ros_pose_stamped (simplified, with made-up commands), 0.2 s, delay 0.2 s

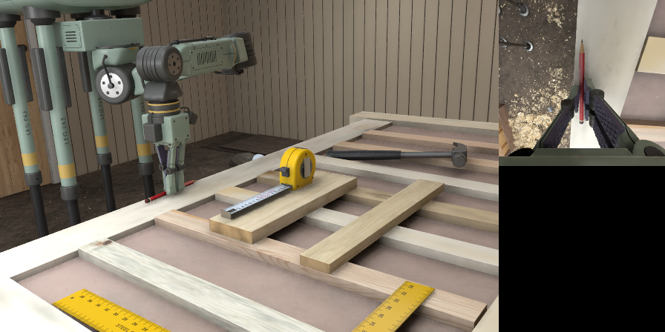R 668 -208 59, 0 0 -100, 100 8 0, 6. Camera 1464 -843 385, -64 71 -28, 75 66 -6
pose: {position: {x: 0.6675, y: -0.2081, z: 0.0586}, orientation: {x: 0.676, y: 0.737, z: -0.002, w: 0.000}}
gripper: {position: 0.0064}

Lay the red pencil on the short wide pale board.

pose: {position: {x: 0.6962, y: -0.2102, z: 0.1173}, orientation: {x: 0.679, y: 0.734, z: 0.006, w: 0.007}}
gripper: {position: 0.0004}
